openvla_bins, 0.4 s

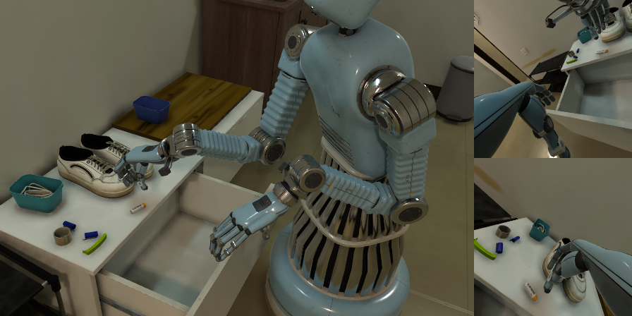R -288 71 1211, -5 82 57, -91 -26 31, 34, tips 16 64 127, 25 114 128, 6 114 127, -11 115 122, -27 118 106. L 10 209 1051, 2 81 59, 94 -22 28, 108, tips 16 -23 126, 25 -155 127, 6 -155 127, -11 -156 122, -28 -156 103. Camera 1296, 6 -82 -56

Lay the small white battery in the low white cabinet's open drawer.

126 145 140 127 127 129 81 128 128 128 128 128 128 128 128 128 128 128 128 128 128 128 130 156 149 131 133 121 255 128 128 128 128 128 128 128 128 128 128 128 128 128 128 128
